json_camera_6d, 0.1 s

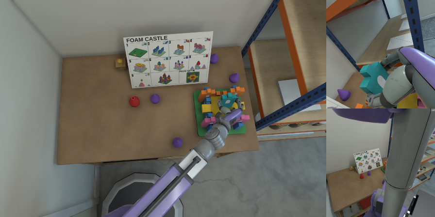R 300 -37 1043, -8 -71 70, 100 -7 4, 59, tips 16 9 123, 24 83 123, 7 83 123, -8 28 64, -17 31 57. Base. Camera 2004, 0 -28 -96
{"arm": {"position": [0.300, -0.037, 1.043], "rotation": [-0.021, -0.698, -0.716, 0.996, -0.075, 0.044], "gripper": 0.059, "thumb": [0.016, 0.009, 0.123], "index": [0.024, 0.083, 0.123], "middle": [0.007, 0.083, 0.123], "ring": [-0.008, 0.028, 0.064], "little": [-0.017, 0.031, 0.057]}, "base": [0.000, 0.000, 0.000]}

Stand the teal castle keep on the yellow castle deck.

{"arm": {"position": [0.300, -0.037, 1.048], "rotation": [-0.025, -0.691, -0.722, 0.995, -0.084, 0.046], "gripper": 0.044, "thumb": [0.016, 0.023, 0.121], "index": [0.023, 0.076, 0.123], "middle": [0.006, 0.075, 0.122], "ring": [-0.008, 0.028, 0.063], "little": [-0.016, 0.031, 0.058]}, "base": [0.000, 0.000, 0.000]}
